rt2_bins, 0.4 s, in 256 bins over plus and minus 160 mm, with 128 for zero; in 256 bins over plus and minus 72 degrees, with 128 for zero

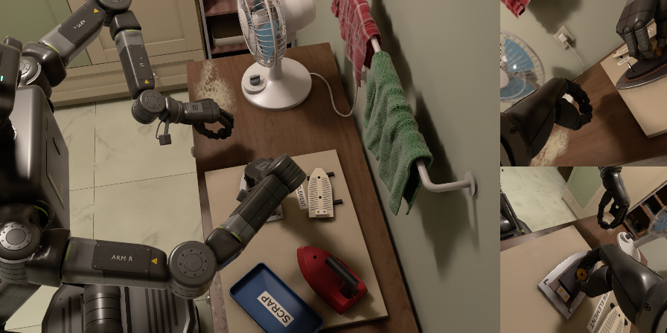R 520 -9 53, 1 0 -100, -35 94 0, 20, tips 15 29 124, 23 64 125, 6 63 125, -10 41 59, -21 41 53. L 455 189 73, 37 1 -93, -93 -1 -37, 18, tips 15 -30 124, 24 -63 125, 6 -65 125, -10 -41 61, -22 -40 56. Camera 422 -836 1343, 6 58 -82, 98 -19 -6

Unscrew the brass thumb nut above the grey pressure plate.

0 128 128 128 128 128 128 201 128 123 129 128 131 129 128 130 128 128 128 128 128 128 128 128 128 128 128 128 128 248 128 130 129 128 127 128 128 128 128 128 128 126 129 127 126
